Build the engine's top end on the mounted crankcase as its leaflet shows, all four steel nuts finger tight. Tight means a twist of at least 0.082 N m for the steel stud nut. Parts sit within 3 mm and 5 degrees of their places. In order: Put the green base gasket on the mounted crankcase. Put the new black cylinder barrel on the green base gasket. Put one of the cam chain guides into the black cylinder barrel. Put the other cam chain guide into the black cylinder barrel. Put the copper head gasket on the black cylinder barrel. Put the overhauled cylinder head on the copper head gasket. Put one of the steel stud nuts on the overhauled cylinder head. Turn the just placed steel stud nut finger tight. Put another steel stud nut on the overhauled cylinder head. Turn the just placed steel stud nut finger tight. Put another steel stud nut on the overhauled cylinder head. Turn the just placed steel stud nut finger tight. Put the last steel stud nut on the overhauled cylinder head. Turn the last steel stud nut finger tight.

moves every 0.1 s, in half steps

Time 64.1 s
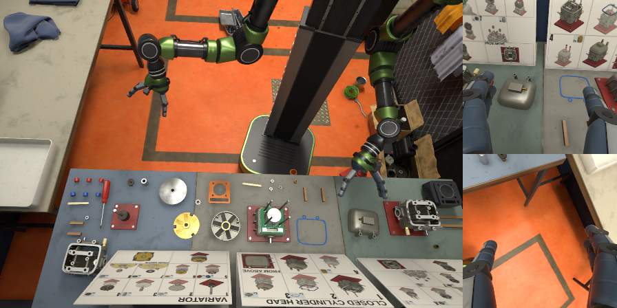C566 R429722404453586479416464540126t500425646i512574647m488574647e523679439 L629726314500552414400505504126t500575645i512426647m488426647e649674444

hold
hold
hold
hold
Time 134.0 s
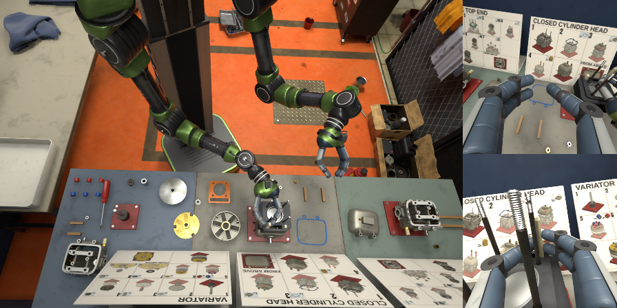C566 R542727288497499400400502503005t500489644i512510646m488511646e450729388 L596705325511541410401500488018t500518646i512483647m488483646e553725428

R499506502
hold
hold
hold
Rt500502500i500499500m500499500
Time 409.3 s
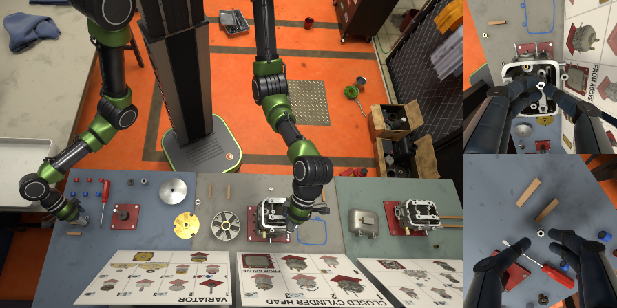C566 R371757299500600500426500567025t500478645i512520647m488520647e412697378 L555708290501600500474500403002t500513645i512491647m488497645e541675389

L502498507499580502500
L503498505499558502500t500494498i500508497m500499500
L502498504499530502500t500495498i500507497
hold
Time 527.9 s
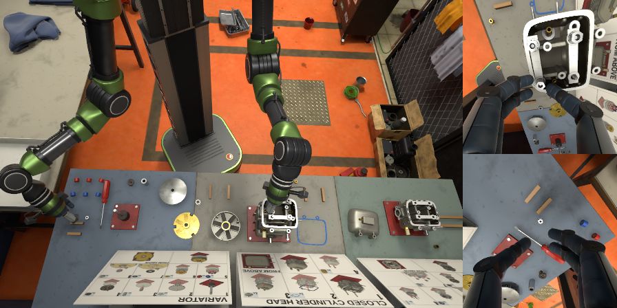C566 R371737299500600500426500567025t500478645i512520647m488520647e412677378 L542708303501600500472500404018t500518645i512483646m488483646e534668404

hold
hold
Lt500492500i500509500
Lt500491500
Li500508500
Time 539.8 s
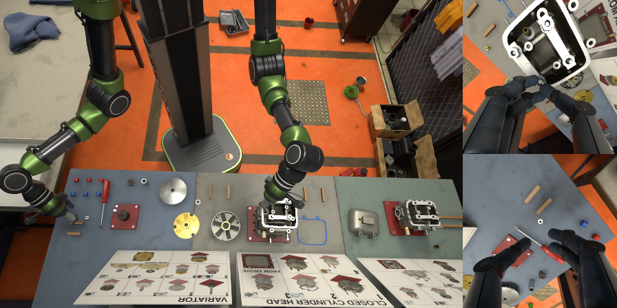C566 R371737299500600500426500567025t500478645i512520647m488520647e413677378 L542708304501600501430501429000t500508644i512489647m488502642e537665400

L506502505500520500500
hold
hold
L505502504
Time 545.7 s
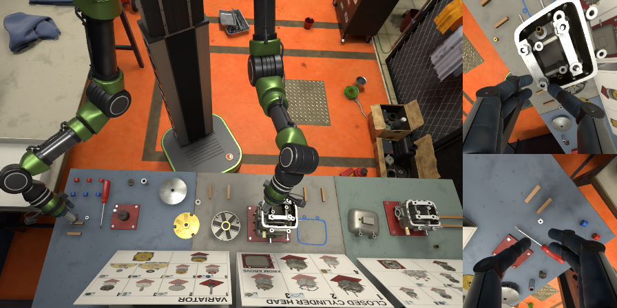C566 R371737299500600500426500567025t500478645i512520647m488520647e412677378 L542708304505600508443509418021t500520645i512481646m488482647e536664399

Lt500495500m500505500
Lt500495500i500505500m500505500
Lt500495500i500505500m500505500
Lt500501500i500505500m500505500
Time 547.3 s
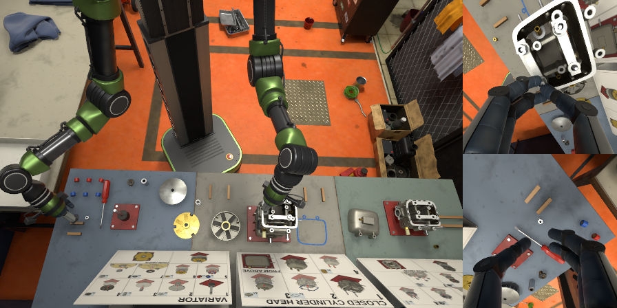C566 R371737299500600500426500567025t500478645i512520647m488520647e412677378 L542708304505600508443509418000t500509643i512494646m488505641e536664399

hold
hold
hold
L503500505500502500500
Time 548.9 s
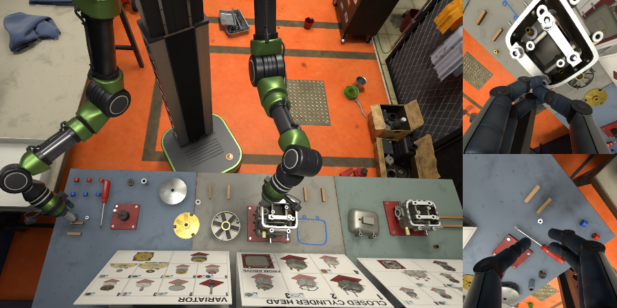C566 R371737299500600500426500567025t500478645i512520647m488520647e413677378 L543708305507600507425509434000t500497638i512497645m488508640e537663397

Li500515493m500502500
Lm500503499
Lt500498500i500513494m500503499
Lt500498500i500512494m500502499
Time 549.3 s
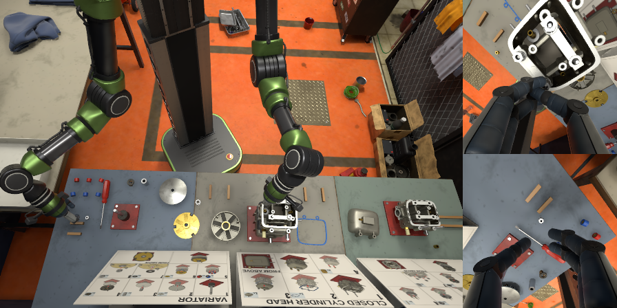C566 R372737299500600500426500567025t500478645i512520647m488520647e413677378 L544708305507600507425510434000t500493636i512500644m488510640e537663397

Li500512494m500503499
Lt500498499i500513493
Lt500503501i500509495m500498501
Lt500514506i500496499m500485505
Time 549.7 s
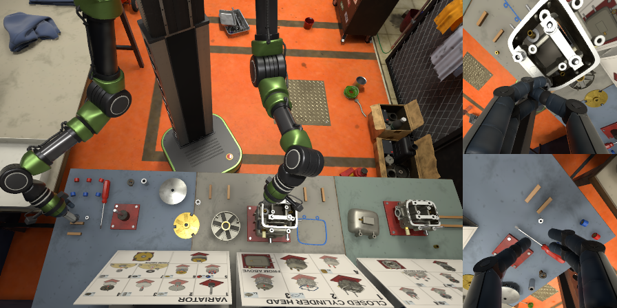C566 R372737299500600500426500567025t500478645i512520647m488520647e412677378 L544708305507600507425510434000t500492637i512500645m488511640e537663397

Lt500524509i500484502m500475507
Lt500526508i500482502
Lt500529509i500484502m500479505
Lt500525509i500491501m500478507
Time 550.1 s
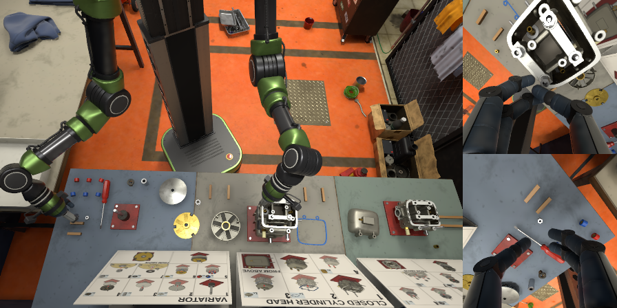C566 R371737299500600500426500567025t500478645i512520647m488520647e412677378 L543708306507600507425510434000t500497637i512484646m488504639e537663397

Lt500523508i500497500
Lt500521508m500479507
hold
hold
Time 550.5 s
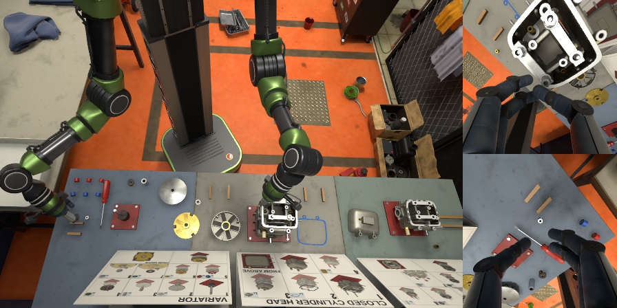C566 R371737299500600500426500567025t500478645i512520647m488520647e412677378 L543708306507600507425510434000t500499638i512482646m488489645e537663397

Lt500525509
Lt500528509
Lt500531509
Lt500534509
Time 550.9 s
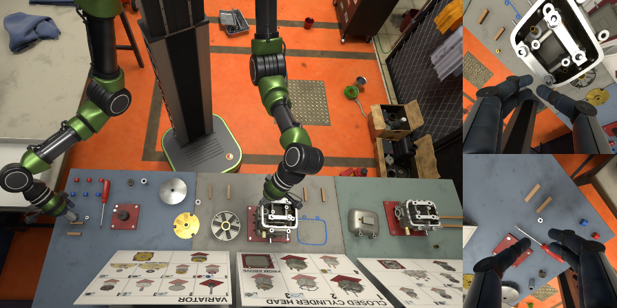C566 R372737299500600500426500567025t500478645i512520647m488520647e412677378 L543707307506600507425509434007t500506640i512482646m488482646e537663398

Lt500536509
hold
Lt500495499
Lt500485498
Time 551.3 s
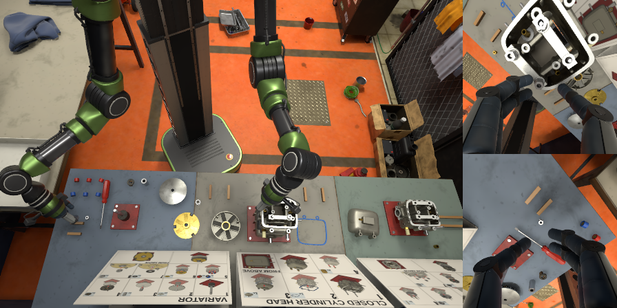C566 R371738298500600500426500568025t500478645i512520647m488520647e412677378 L542708304507600507425510435037t500536648i512482646m488482646e537663397

L504496508497488500500t500484498
L507494504496474502500
L507496498495462503500
L505498497493458505500
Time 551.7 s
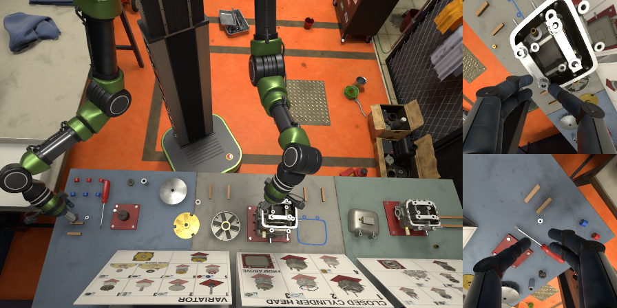C566 R371737299500600500426500567025t500478645i512520647m488520647e412677378 L543708304504600506436507423021t500520646i512482646m488482646e537664398

L503498497492456504500
L503498500492454504500
L502496501493454502500
L503498503495456503500
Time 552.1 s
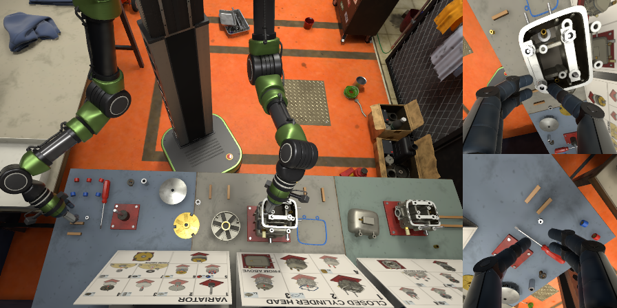C566 R371737299500600500426500567025t500478645i512520647m488520647e412677378 L543708304501600502459503409021t500520646i512482646m488482646e536666402

L502498501495466503500
hold
hold
hold
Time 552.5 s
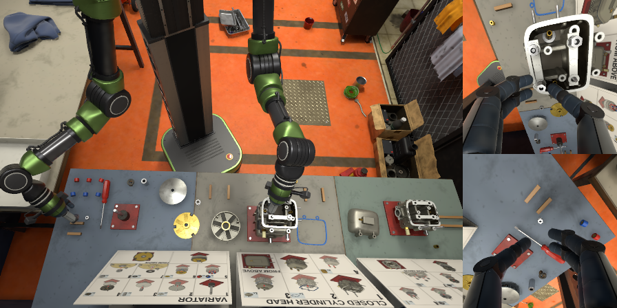C566 R371737299500600500426500567025t500478645i512520647m488520647e412677378 L543708303500600501470500405021t500520646i512482646m488482646e535667404

hold
hold
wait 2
L501500506
hold
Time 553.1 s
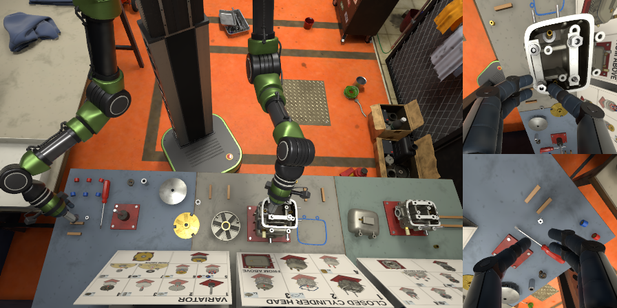C566 R371737299500600500426500567025t500478645i512520647m488520647e412677378 L543708303500600501470500405021t500520646i512482646m488482646e535667404

hold
L502498504
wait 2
L505498504
L508498506498500499500
L504496514
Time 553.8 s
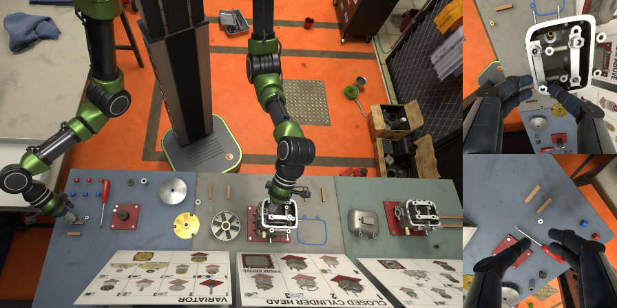C566 R371737299500600500426500567025t500478645i512520647m488520647e412677378 L544708304500600500470500405021t500520646i512482646m488482646e535668404

L499494520
L495494522
L495496522t500497499
L495500522t500495498
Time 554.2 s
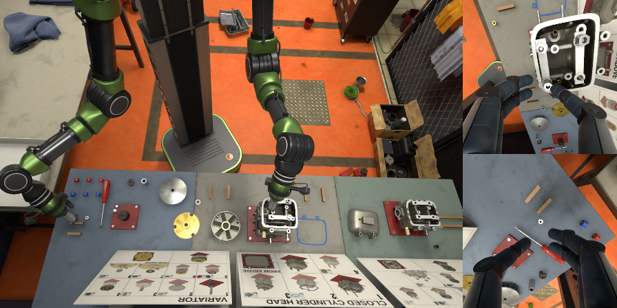C566 R371737298500600500426500567025t500478645i512520647m488520647e412677378 L543707306500600500470500405026t500525647i512482646m488482646e535669407

L496500520t500493498
L500502518t500491497
L504502517t500489497
L507502516t500488497
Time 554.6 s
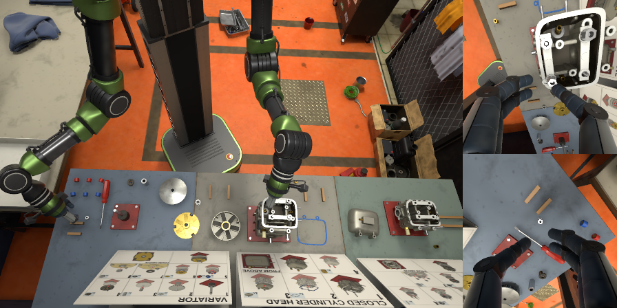C566 R371738299500600500426500568025t500478645i512520647m488520647e412677378 L542707308500600499470500405027t500526647i512482646m488482646e534670409

L509502518t500486496
L514502517t500485496
L519502515501498498500t500486496
L519498508t500497499
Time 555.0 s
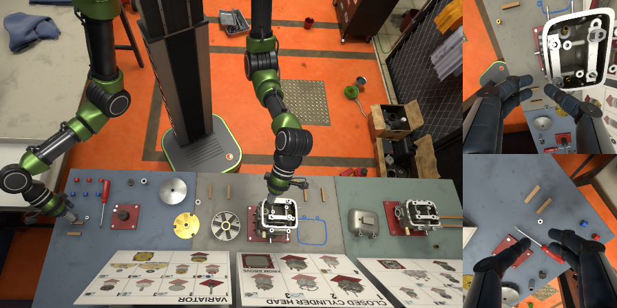C566 R371737299500600500426500567025t500478645i512520647m488520647e413677378 L544708310500600500470500405014t500513643i512482646m488482646e535671410

L516500503t500504502
L514498499t500507502
L512498495t500506502
L511498493t500505501
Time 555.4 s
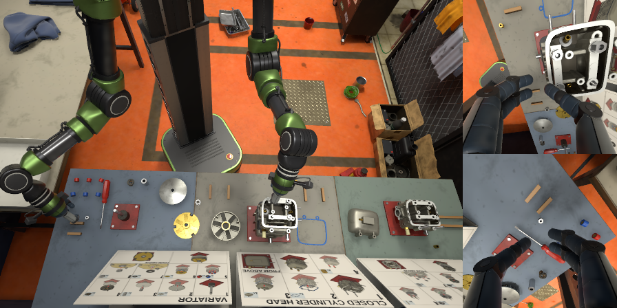C566 R372737299500600500426500567025t500478645i512520647m488520647e412677378 L546708310501600500470501405016t500515644i512482646m488482646e535671410

L510500490t500506502
L506500489t500506502
L503500487t500507502
L497500487
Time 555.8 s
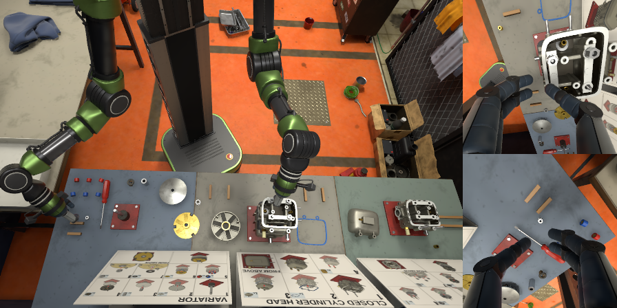C566 R372737299500600500426500567025t500478645i512520647m488520647e412677378 L548707308501600500470501405017t500516644i512482646m488482646e536669408

L493500489t500508502
L489500491t500509502
L489500494t500508502
L487498497
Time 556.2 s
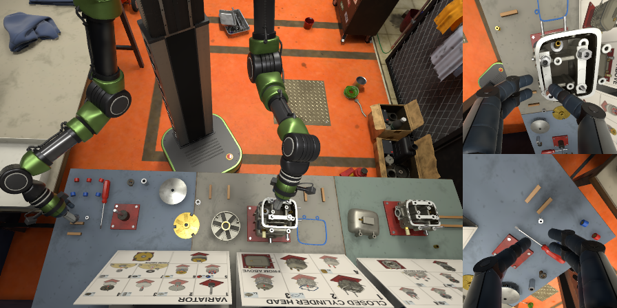C566 R371737298500600500426500567025t500478645i512520647m488520647e412677378 L547708306501600500470501405024t500523646i512482646m488482646e536669406

L489496501t500501500
L489496504t500498500
L489496507t500496499
L490498510t500495499
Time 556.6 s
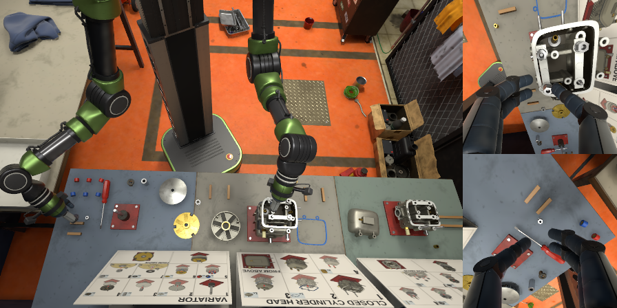C566 R371737299500600500426500568025t500478645i512520647m488520647e412677378 L545707305501600500470501405026t500526647i512482646m488482646e535669406

L490498512t500494499
L490498515t500493498
L492498519t500491498
L496500520t500490498
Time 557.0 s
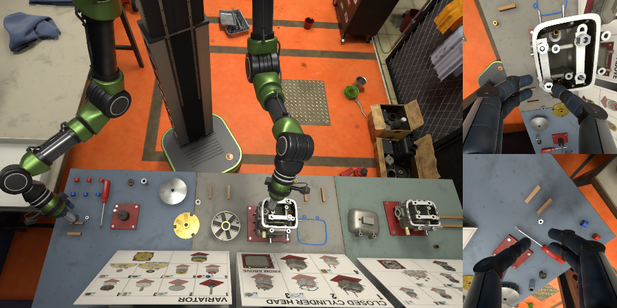C566 R371738298500600500426500567025t500478645i512520647m488520647e412677378 L543707306500600500470500405027t500526647i512482646m488482646e534669407

L503500518t500489497
L507502516t500488497
L510504513t500487496
L511504515t500486496
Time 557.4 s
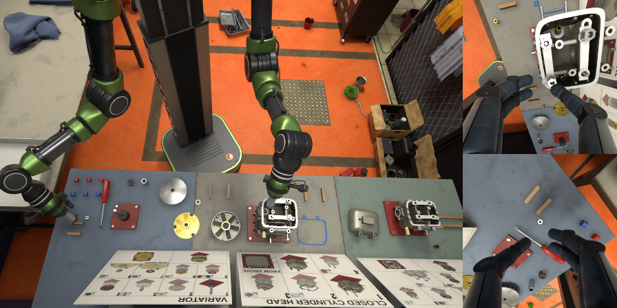C566 R371738299500600500426500568025t500478645i512520647m488520647e412677378 L542707308500600500470500405026t500525647i512482646m488482646e534670408

L513504516t500485496
L513504519t500484495
L518504520t500483495
L523504519t500482494
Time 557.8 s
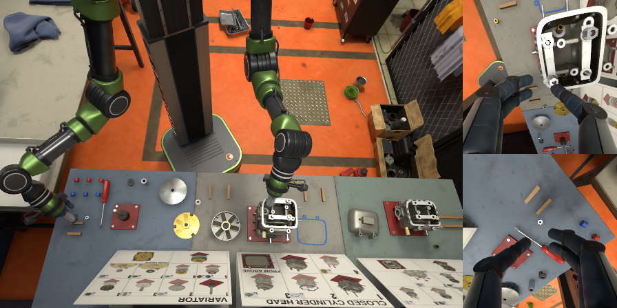C566 R371738299500600500426500568025t500478645i512520647m488520647e413677378 L542707308500600500469500405026t500525647i512482646m488482646e534670409

L527504517t500481494
L532504511t500480494
L533500501t500487495
L516498490t500505502
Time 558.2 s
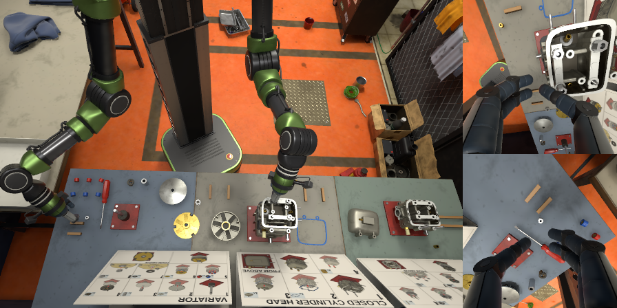C566 R372737299500600500426500567025t500478645i512520647m488520647e413677378 L547708311500600500470500405007t500507641i512482646m488482646e536671410

L506498487t500512504
L499498486t500512504
L496498489
L495498491t500506502
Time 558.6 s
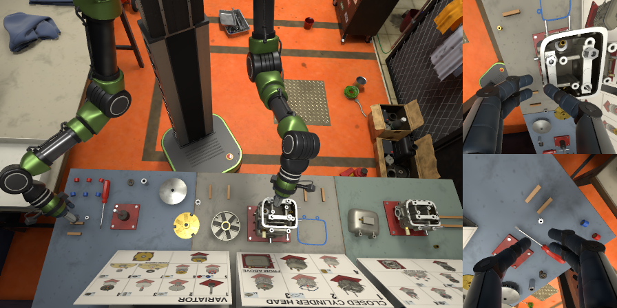C566 R372738298500600500426500567025t500478645i512520647m488520647e413677378 L548708308501600501470501405015t500514644i512482646m488482646e536669408

L492498494t500507502
L491498495t500509503
L489498494t500510503
L487498494t500512503
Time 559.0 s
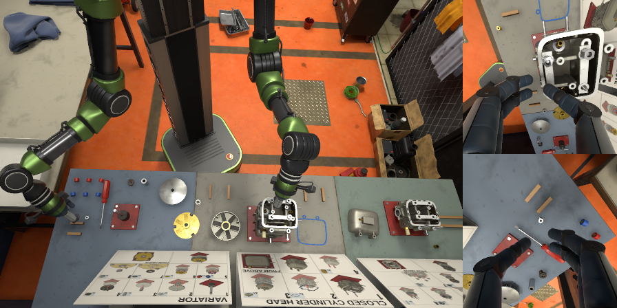C566 R372737299500600500426500567025t500478645i512520647m488520647e412677378 L548707307501600500471501404014t500513643i512482646m488482646e536669407

L485498496t500513504
L481498498t500514504
L477498497t500516504
L473500488t500517504
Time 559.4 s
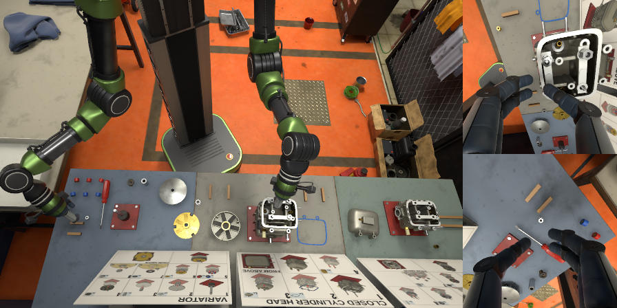C566 R372737299500600500426500567025t500478645i512520647m488520647e412677378 L548707307501600500471501404014t500513644i512482646m488482646e536669406

L470502483t500518504
L471502482t500520505
Lt500524506
Lt500527506
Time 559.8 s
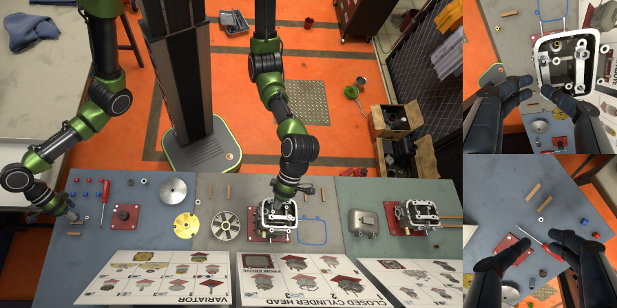C566 R372737299500600500426500567025t500478645i512520647m488520647e413677378 L547707305502600501471501404010t500510642i512482646m488482646e536668405

Lt500529506
Lt500532506
Lt500534506
Lt500535506
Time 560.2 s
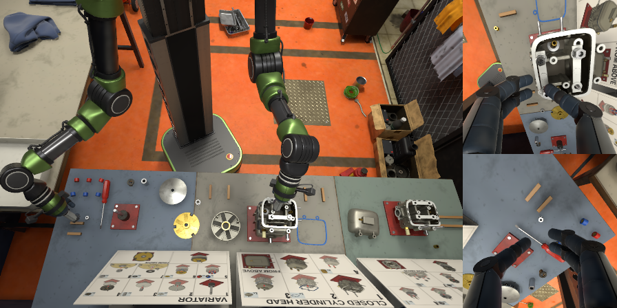C566 R372737299500600500426500568025t500478645i512520647m488520647e412677378 L545707304500600500470500404028t500527647i512482646m488482646e535668404

Lt500510501
L503498505t500485498
L518498512t500480497
L529498516
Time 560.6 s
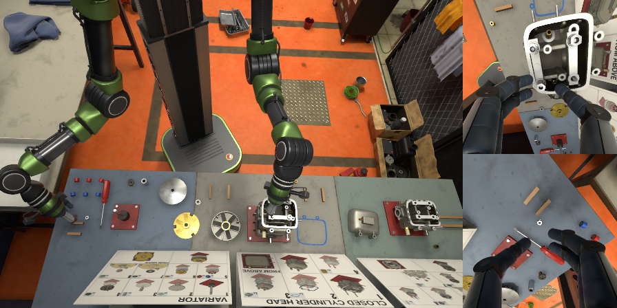C566 R370738299500600500426500568025t500478645i512520647m488520647e412677378 L544708304501600501470501405029t500528647i512482646m488482646e535668404

L529498516
L524496515
L520496514t500497500
L515496510t500497500
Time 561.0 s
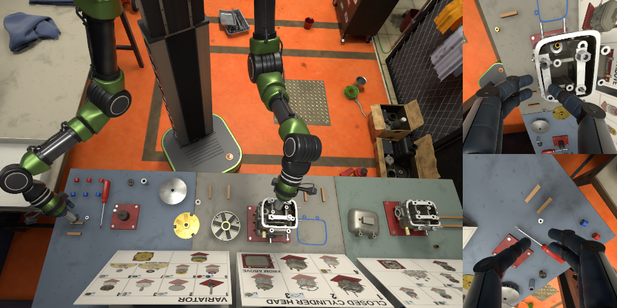C566 R372737299500600500426500567025t500478645i512520647m488520647e412677378 L549707306501600500470500405021t500520645i512482646m488482646e537668406

Lt500499500
L506490505
L505476504
L503470503
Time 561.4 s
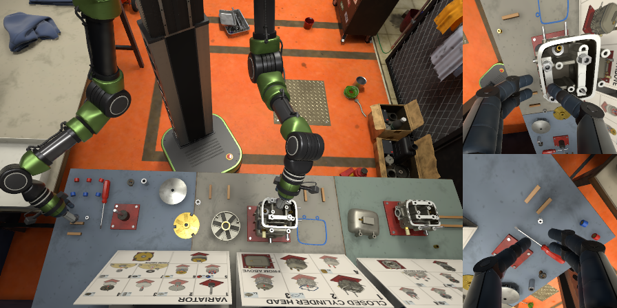C566 R371737299500600500426500567025t500478645i512520647m488520647e412677378 L550706307501600500470501405020t500519645i512482646m488482646e537668406

hold
hold
hold
hold
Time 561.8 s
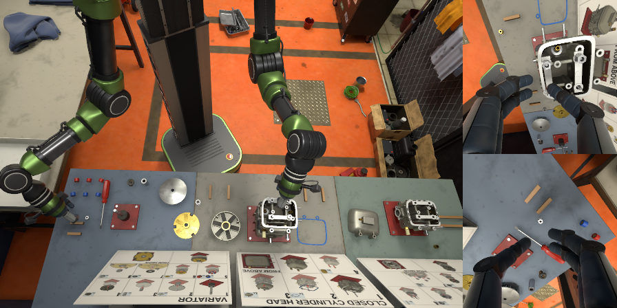C566 R371737299500600500426500567025t500478645i512520647m488520647e412677378 L550703307501600500470501405020t500519645i512482646m488482646e537668405

L500498503
L490496497
L478494489
L470492483
L470490483
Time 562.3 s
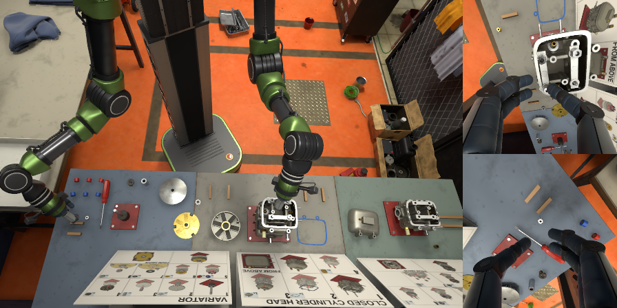C566 R371737299500600500426500567025t500478645i512520647m488520647e412677378 L547703305501600500470501405020t500519645i512482646m488482646e536667404

L478492489
hold
hold
hold
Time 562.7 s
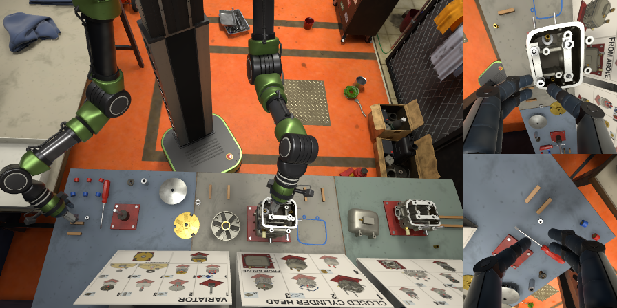C566 R371737299500600500426500567025t500478645i512520647m488520647e412677378 L544702303501600501470501405020t500519645i512482646m488482646e535667403

L513500503500504500500
L526500503500510500500
L544502503500516500500
L557502503500522500500
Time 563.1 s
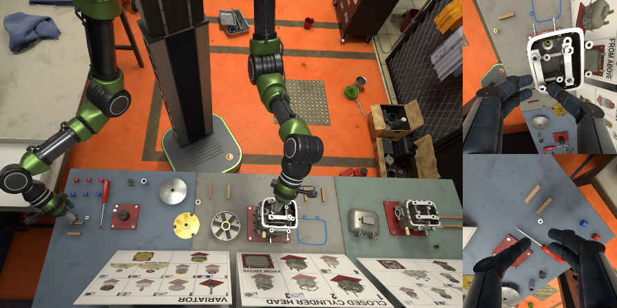C566 R371737299500600500426500567025t500478645i512520647m488520647e412677378 L548702303501600501466501406020t500519645i512482646m488482646e537666402

L567504503500526500500
L570504503499528502500
L560510503499524502500
L544518503500518500500
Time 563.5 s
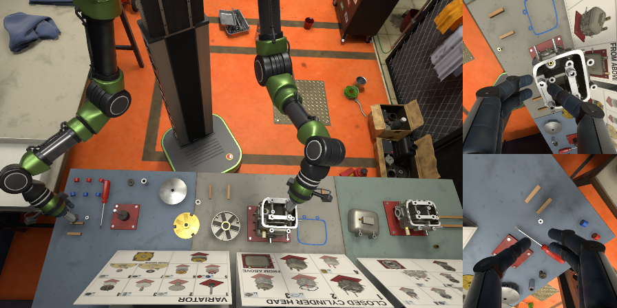C566 R371737299500600500426500567025t500478645i512520647m488520647e412677378 L559703303500600500451500413020t500519645i512482646m488482646e543664400

L526524503500510500500
L513522503
L503514503
hold
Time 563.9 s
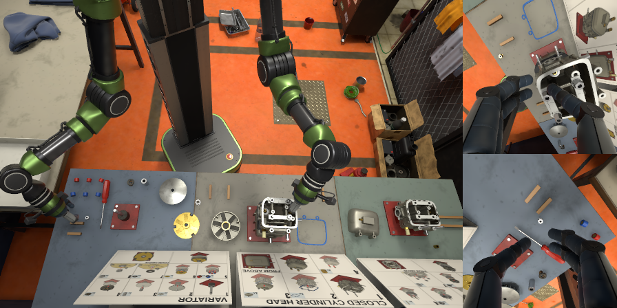C566 R371737299500600500426500567025t500478645i512520647m488520647e412677378 L562707303500600500448501415020t500519645i512482646m488482646e544663399

hold
hold
L499502504
L498502506500502500500
L492502509
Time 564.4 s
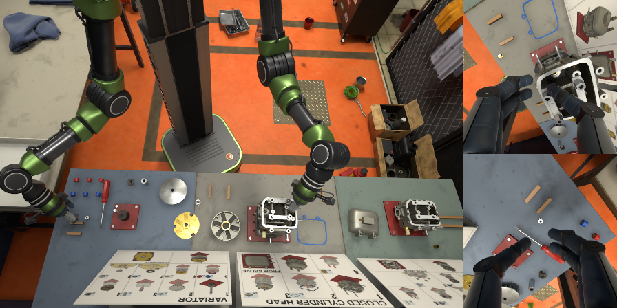C566 R371737299500600500426500567025t500478645i512520647m488520647e412677378 L562708303500600500447501415020t500519645i512482646m488482646e544663400

L488500511
L484500513
L483500514
L482500516
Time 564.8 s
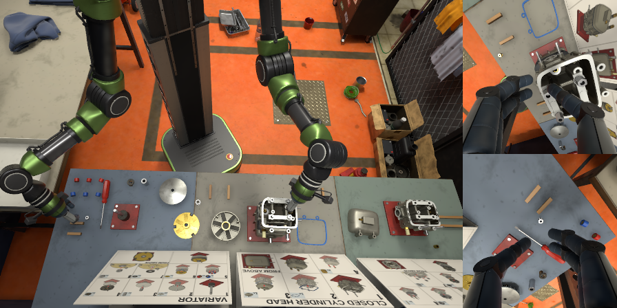C566 R372737298500600500426500567025t500478645i512520647m488520647e412677378 L561708304501600500447500415021t500520646i512482646m488482646e543664401

L482500516
L482500516
hold
hold
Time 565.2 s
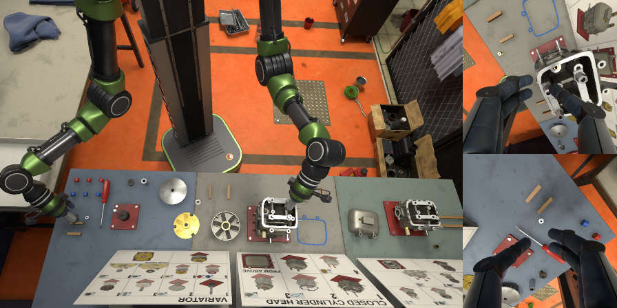C566 R372737298500600500426500567025t500478645i512520647m488520647e412677378 L559708305501600500448500415023t500522646i512482646m488482646e542665402

hold
L499502507
Lt500497499
L507502504
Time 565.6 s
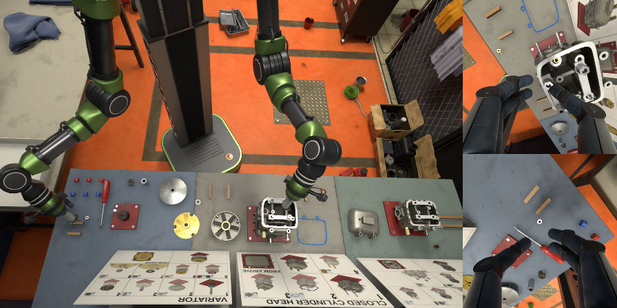C566 R371737299500600500426500568025t500478645i512520647m488520647e412677378 L557708306500600500447500415022t500521646i512482646m488482646e542665402

L511500506
L511498512t500497500
L511498515
L510498516
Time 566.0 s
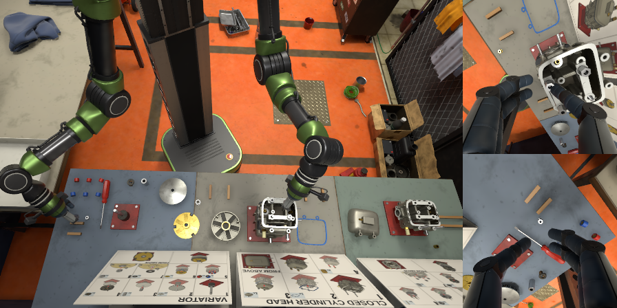C566 R371738298500600500426500567025t500478645i512520647m488520647e412677378 L558708306500600500447500415026t500525647i512482646m488482646e542666403

Lt500492498
hold
hold
Lt500488497
